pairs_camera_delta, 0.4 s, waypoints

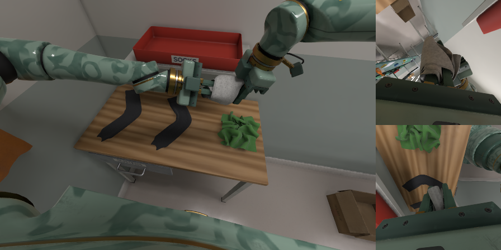R 149 -87 443, -23 52 83, 4 85 -52, 20. L 95 -100 408, 97 10 23, 15 -97 -21, 8. Base. Head 11 54. Camera 1433, 0 -58 -81

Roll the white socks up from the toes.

R: position x=+5 y=+1 z=+1 rotation rx=+0.0 ry=+0.1 rz=+0.1 | L: position x=-5 y=+0 z=-1 grip=+1 | base forward=+0 left=+0 turn_left=+0.0
